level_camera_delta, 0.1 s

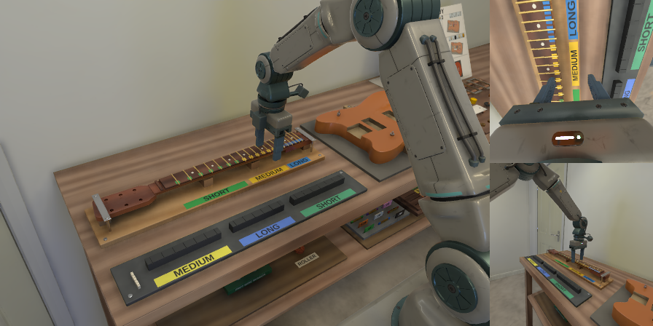R 75 569 842, -1 100 1, 56 1 -83, 64. Base. Camera 650, 2 59 81, 100 -3 0

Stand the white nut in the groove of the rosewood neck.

R465500456499500500500 B500500500
